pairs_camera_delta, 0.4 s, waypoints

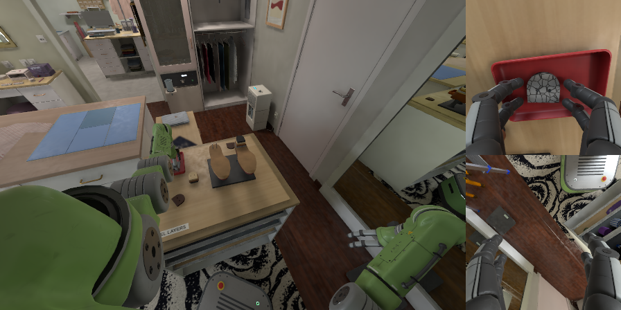R 528 350 585, 0 68 73, -94 -25 23, 126, tips 18 -74 147, 18 74 147, -18 74 147, -18 -74 147. L -350 56 950, -1 68 73, -14 -73 67, 64, tips 18 40 147, 18 -40 147, -18 -42 147, -18 41 147. Base. Head 20 47. Camera 766, 0 -68 -73

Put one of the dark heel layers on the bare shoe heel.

R: position x=+0 y=+0 z=+0 rotation rx=+0.1 ry=+0.0 rz=+0.0 index index_x=+0 index_y=+0 index_z=+0 middle middle_x=+0 middle_y=+0 middle_z=+0 ring ring_x=+0 ring_y=+0 ring_z=+0 | L: position x=+5 y=-7 z=-29 rotation rx=+0.1 ry=-9.1 rz=-10.3 grip=+3 thumb thumb_x=+0 thumb_y=+2 thumb_z=+0 index index_x=+0 index_y=-1 index_z=+0 middle middle_x=+0 middle_y=+1 middle_z=+0 ring ring_x=+0 ring_y=-1 ring_z=+0 | base forward=+0 left=+0 turn_left=+0.0
